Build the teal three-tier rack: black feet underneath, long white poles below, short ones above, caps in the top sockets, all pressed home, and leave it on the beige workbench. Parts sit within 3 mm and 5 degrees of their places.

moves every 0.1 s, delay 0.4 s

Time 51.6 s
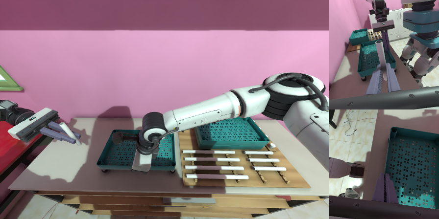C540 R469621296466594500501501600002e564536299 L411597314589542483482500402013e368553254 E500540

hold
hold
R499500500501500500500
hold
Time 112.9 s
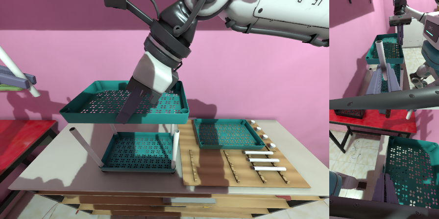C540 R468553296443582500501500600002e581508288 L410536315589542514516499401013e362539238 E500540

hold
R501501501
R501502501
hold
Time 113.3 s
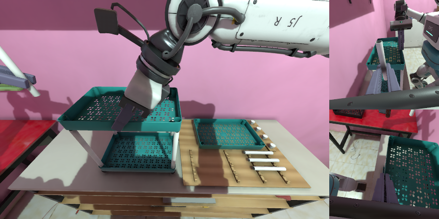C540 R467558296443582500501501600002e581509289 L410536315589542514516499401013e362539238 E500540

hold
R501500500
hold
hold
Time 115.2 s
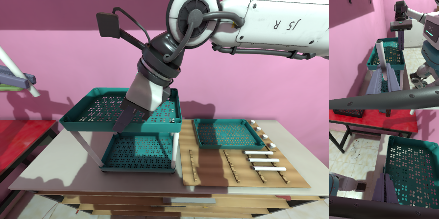C540 R468559296443582500501500600002e581510289 L410536315589542514516499401013e362539238 E500540

hold
hold
hold
hold
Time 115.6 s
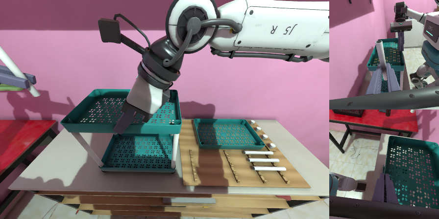C540 R468560296443582500501500600002e581510289 L410536315589542514516499401013e362539238 E500540

hold
R500488500 L513502501500501500500
R503475501500500500506 L526505502500502500500
R515471506501498498500 L538507502500503500500
R529474512502496496500 L546508502500504500500
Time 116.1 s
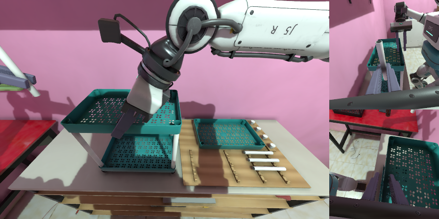C540 R468560296443582500501500600030e581510289 L410536315589542514516499401013e362539238 E500540

R541484517503494495500 L550508502500504500500e503498508
R547495520503493493500 L550508503500504500500
R549500520503493493500 L550508503500504500500
R550501520503493493500e521504491 L550509503500504499500
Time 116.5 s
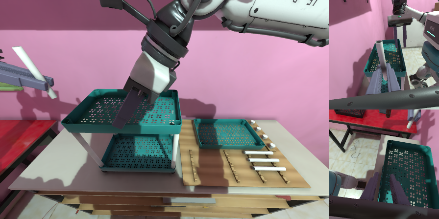C540 R474549299445584500498499600036e584508287 L426539316590543510512499401013e363539240 E500540

R550501521504494492500 L551508502500503499500
R550500520504494492500 L550508502501503500500
R550500521504493492500 L547509503501504500500
R550500521503493492500 L542511503500503500500e511498522
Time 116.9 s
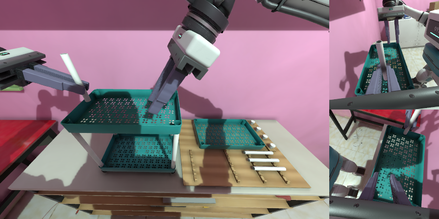C540 R496548307453588499487495599036e595511283 L449542317590542504505499400013e365539247 E500540

R549500521503493493500 L528515501
R549501521504493493500 L512517500500501499500
R549503521504493492500e510501493 L503512500
R549505521504493492500e509501493 L500504500500500500500
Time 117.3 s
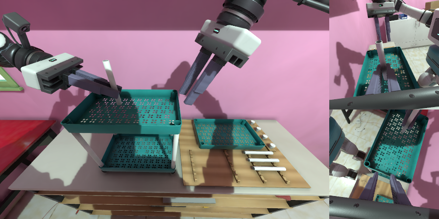C540 R518547317464593500476491597036e602513280 L470547318590543499499499400013e370539258 E500540

R549509520504493492500e509504494
R548514520504493492500e509506495
R547518520504493492500
R545523519504493492500
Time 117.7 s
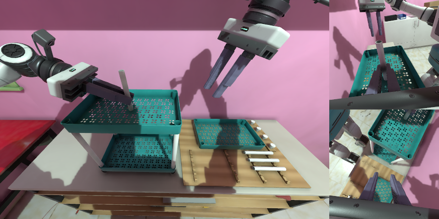C540 R540549326473596502465489593036e607515277 L473552318591542499499499400013e370540259 E500540

R543527519504493492500
R542529518504493492500
R541530517504493493500
R541530517504494493500
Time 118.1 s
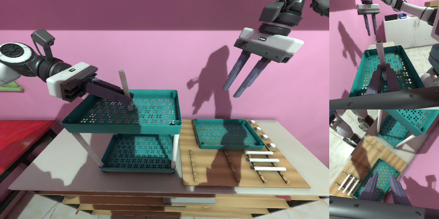C540 R561557335484599505453488588036e611519274 L473552318591542499499499400013e370540259 E500540

R540530518504494493500
R540531518503493492500
R541530518504493492500
R540530517504493493500e506508495
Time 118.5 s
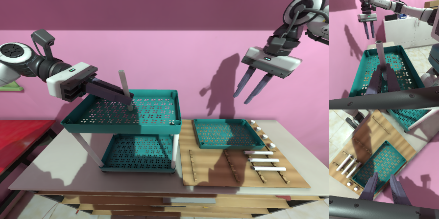C540 R580570343494599509443489582036e615525272 L473552318591542499499499400013e370540259 E500540

R540530517504494493500
R540530518504494493500
R540531518504493493500
R540530518504493493500
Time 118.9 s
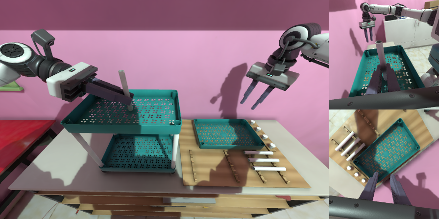C540 R598584351504599514434492574036e618530271 L473552318591542499499499400013e370540259 E500540

R540530518504493493500
R539530518504493493500
R535531516504494493500
R530532514503495494500
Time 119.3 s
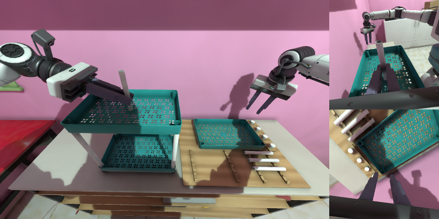C540 R616597359512597520426495567036e619535271 L473552318591542499499499400013e370540259 E500540

R518529509502497496500
R506523504
R500513502
R499504500501500500500
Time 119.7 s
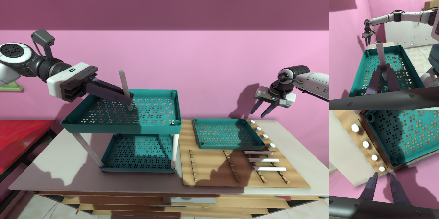C540 R631611365519595526419500559036e617541273 L473552318591542499499499400013e370540259 E500540

R499500500
hold
R499501500
R499508500 L500503501
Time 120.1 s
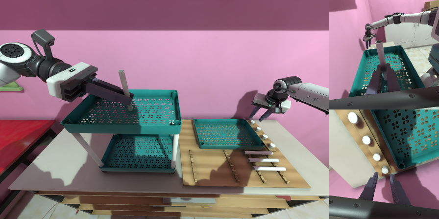C540 R633618366520594527419501558036e617544274 L473552318591542499499499400013e370540259 E500540

R500515500 L500505500
R500518500 L500505500
R500516500501500500464 L500504500
R500510500 L500504500
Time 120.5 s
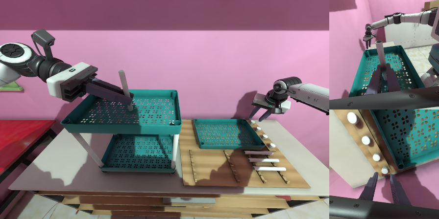C540 R633619366520594527419500558036e617545274 L473552318591542499499499400013e370540259 E500540

L500505500500500501500
L500508500
L500511499499501502500
L500513499
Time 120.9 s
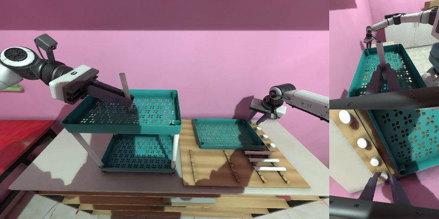C540 R633626367520594528419500558024e616547274 L473554318591542499499500400013e370541259 E500540

L500516499499501503500
L500519499
L500521499498501504500
L499519499
L499519499498500504500
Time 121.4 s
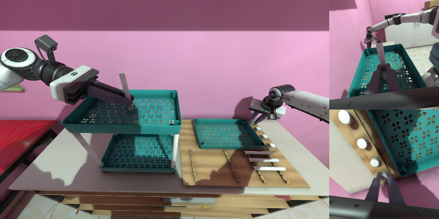C540 R633626367520594528419500558020e616548274 L473554319591542499499500400013e370541259 E500540

hold
hold
L499519499498501505500
hold
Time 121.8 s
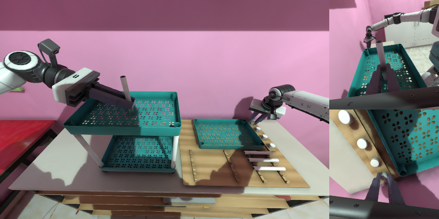C540 R633626367520594528419500558020e616548275 L473556319591542499499500400013e370542259 E500540

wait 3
R500501502
R499501503
hold
hold
R500501501
hold
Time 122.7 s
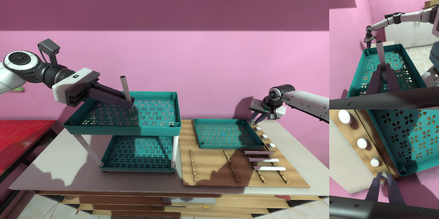C540 R633626367520594528419500558020e616548275 L473556319591542499499500400013e370542259 E500540

R500495501 L500517499498501504500
R500486501 L500512499499501503500
R496476501499498500500 L500507500499500502500
R490469501499495500500 L500503500500500501500
R483470501500491500500 L499494501500500500500
R477478501500487501500 L497481502500499500500
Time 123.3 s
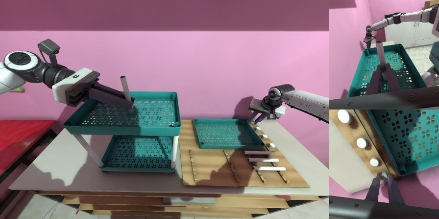C540 R633624367520594528419500558020e616546274 L473556319591542499499500400013e370542259 E500540

R476489500500487501500 L488470506500495500500
R478499500500488500500 L473468512500489500500
R485508500500492500500 L462468517500485500500
R493515500e500502501 L458468519500484500500
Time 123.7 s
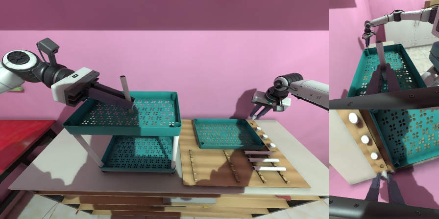C540 R627611367517594530413500549020e618541272 L473553319591542499499499400013e370540259 E500540

R499515500500499501500 L458468520500484500500
L458469520500484500500
R500502500 L458469519500483500500
L457469519501483500500
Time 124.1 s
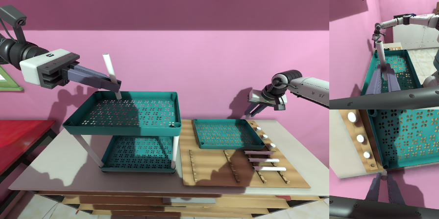C540 R619612367512594532407500536020e619542271 L460539324589542515517499401013e367537251 E500540

L458469519501484500500
L459470518500484500500
L464474516500486500500
L473480512500489500500
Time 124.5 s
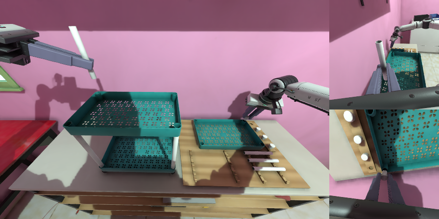C540 R619616367511594532406499535020e619543271 L441526333583542537541499409013e365535246 E500540

L483488508500493500500
L493495503
hold
hold
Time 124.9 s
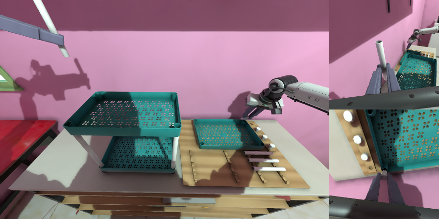C540 R619616367511594532406499535020e619543271 L424513340573542554560500420013e365532246 E500540

hold
hold
hold
R500500499
hold
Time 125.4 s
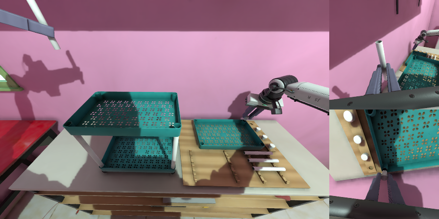C540 R619616367511594532406499535020e619543271 L421511341570542557563500423013e365531246 E500540

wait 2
R500502499
R500505499
R500506499
R500505500
R500504500
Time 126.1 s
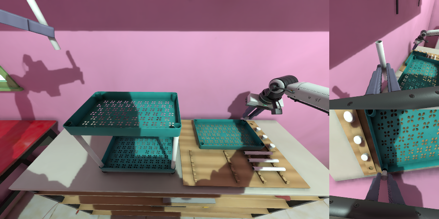C540 R619616367511594532406499535020e619543271 L421511341570542557563500423013e365531246 E500540

R500503500
R500504499
R500506498499500500500
R501507498498500500500
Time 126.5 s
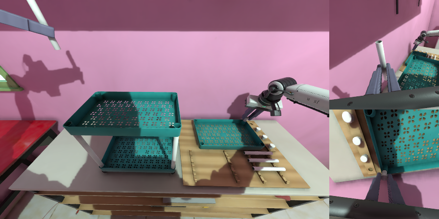C540 R619618367511594532406499535020e619544271 L421511341570542557563500423013e365531246 E500540

R501508497
hold
hold
R500506497
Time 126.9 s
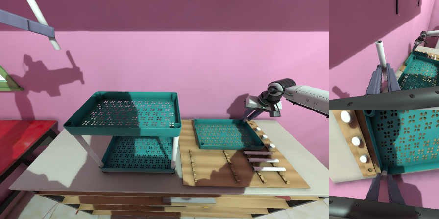C540 R619618367512594532406499535020e619544271 L421511341570542557563500423013e365531246 E500540

R500505498499500500500
R500503499
R500502499
R500501500
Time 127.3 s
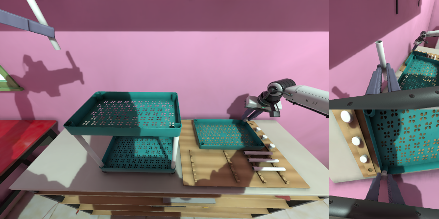C540 R619618367512594532406499535020e619544271 L421511341570542557563500423013e365531246 E500540

R500500500500500500516
hold
hold
hold
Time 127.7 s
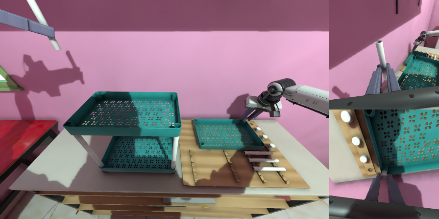C540 R619618367512594532406499535020e619544271 L421511341570542557563500423013e365531246 E500540

hold
hold
R501489499
R503479496
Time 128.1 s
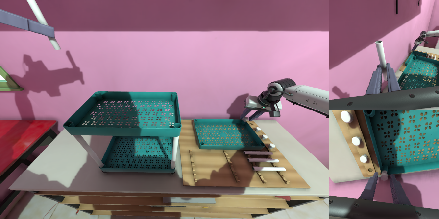C540 R619618367512594532406499535036e619544271 L421511341570542557563500423013e365531246 E500540

R514481486
R525491475
R529502471499500500500
R526510474
R516517485
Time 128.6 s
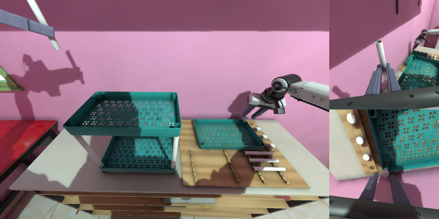C540 R622612364512594532406500535036e622542267 L421511341571542557563499422013e365531246 E500540

R506518494
R501512499
R500504500
hold
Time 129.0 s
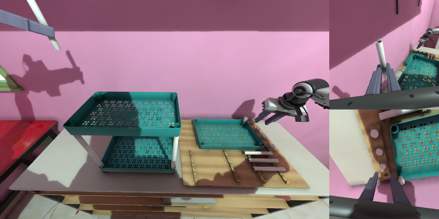C540 R632615354512594532406500535036e628543258 L421511341570542557563500423013e365531246 E500540

hold
R499508500
R499516500
R500519500500500499500
R500516500
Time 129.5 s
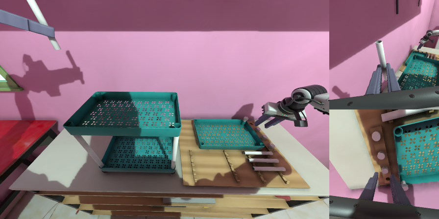C540 R633619353512594532406500535036e628544258 L421511341570542557563500423013e365531246 E500540

R500510500
hold
hold
R500499500500500500464
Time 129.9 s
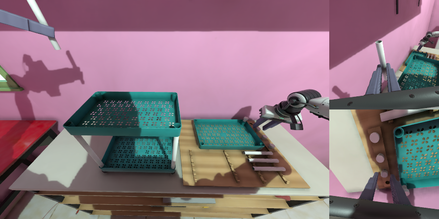C540 R632625353513594531406501535036e627546259 L421511341570542557563500423013e365531246 E500540

hold
R500500500
hold
hold
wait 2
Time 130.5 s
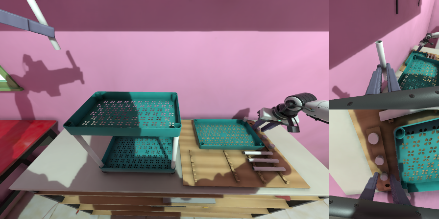C540 R632627353513594532406501535036e627546259 L421511341570542557563500423013e365531246 E500540

hold
R499487500
R496475500
R482472503
R467476506e496489507 Le500500499
R456484508
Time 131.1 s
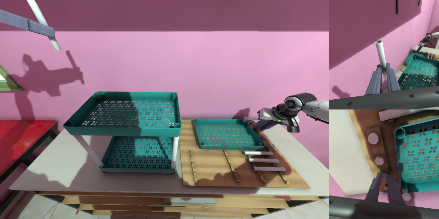C540 R632626353513594531406501535020e627546258 L421511341570542557563500423013e365531246 E500540

R451492509
R448496509
R448496509
R448496509
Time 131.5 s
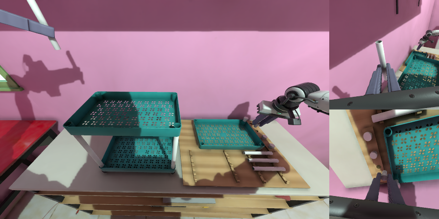C540 R622614355513594532407501535020e626541261 L421511341570542557563500423013e365531246 E500540

R448496509
R448496509e479494523
R448496509 Le500497498
R449496509
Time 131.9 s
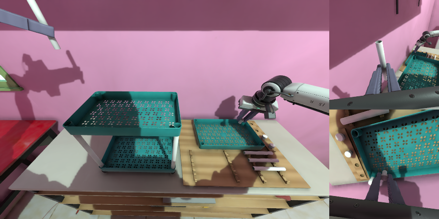C540 R599612359513594532407501536020e620541270 L421511341570542557563500423013e365531246 E500540

R449496509
R449496509
R449497509
R454501508
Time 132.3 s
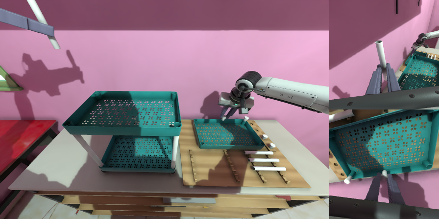C540 R576610363513594532406501535020e609538281 L421510341570542557563500422013e365530245 E500540

R462506506
R478514504
R492519502
R499513500
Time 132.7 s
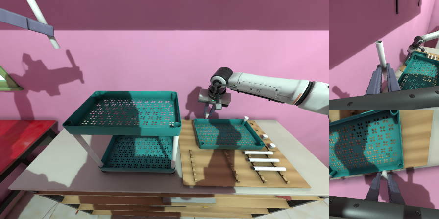C540 R554609367513594531406501535020e594538291 L421510341570542557563500423013e365530245 E500540

R500504500
R500500500
hold
hold
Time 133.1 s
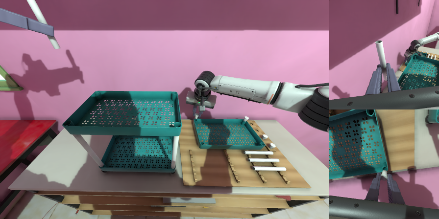C540 R545615368513594531407501535020e589541294 L421510341570542557563500423013e365530245 E500540

R500502499
R500504499
R500505499
R500505500
R500504500
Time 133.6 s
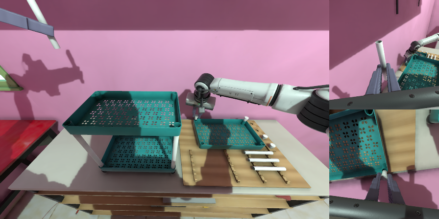C540 R545615368513594532406501535020e589541294 L421510341570542557563500423013e365530245 E500540

R500503500
R500505499
R500506499499500500500
R500507498
